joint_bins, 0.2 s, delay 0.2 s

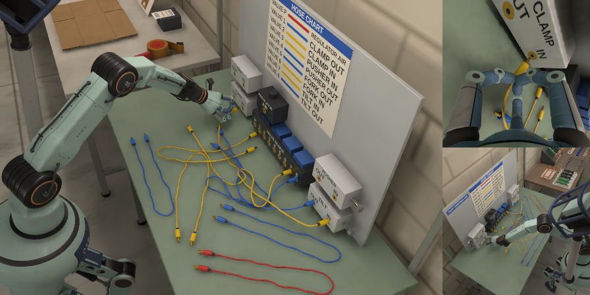R joints -48 45 81 95 -27 -20, 536 501 38, 69 23 -69, 60 -71 37, 2, tips 0 -10 132, 6 3 129, -7 7 133. Torso joints 220. Base. Camera 485 -798 1105, 1 72 -70, 100 -2 0

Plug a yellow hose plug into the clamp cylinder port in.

125 131 121 138 118 125 0 128 128 128 128 128 128 128 128 128 128 128 128 128
